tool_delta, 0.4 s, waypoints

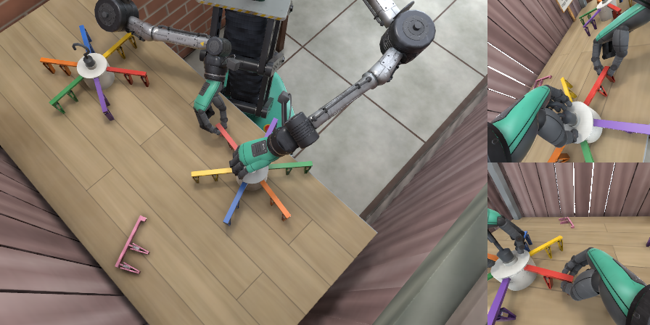R -72 959 468, 38 77 -51, -80 0 -59, 9, tips 15 35 124, 24 61 125, 6 57 125, -10 42 60, -22 40 54. L 19 921 347, 0 100 0, 99 0 14, 47, tips 10 -16 124, 21 -78 125, 4 -77 125, -12 -81 122, -28 -82 109. Base. Camera 1023, 0 94 35, 100 0 0

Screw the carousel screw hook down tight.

R500500500500500500491t501503499i499497499m500498500r500500500l500500500 L500501478500500500499t500499500i500501500m500500500l500500500 B500500500
